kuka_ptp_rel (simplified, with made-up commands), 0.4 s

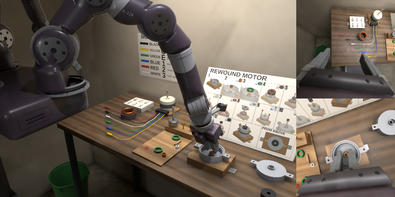R joints 40 43 62 56 107 13 44, 439 -447 68, 43 -7 -90, -16 -99 0, 21. L joints 22 5 34 125 116 19 32, 402 256 293, 48 -11 -87, -22 -98 1, 94. Torso joints 872. Base. Camera -279 -745 571, 72 58 -37, 61 -79 -5

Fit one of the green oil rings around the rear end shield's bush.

R: PTP_REL {A1 -4.29, A2 -11.47, A3 9.29, A4 4.77, A5 1.28, A6 0.20, A7 -4.06}
R: GRIP(46.1)
L: PTP_REL {A1 -0.02, A2 0.05, A3 -0.03, A4 -0.03, A5 -0.02, A6 -0.01, A7 0.04}
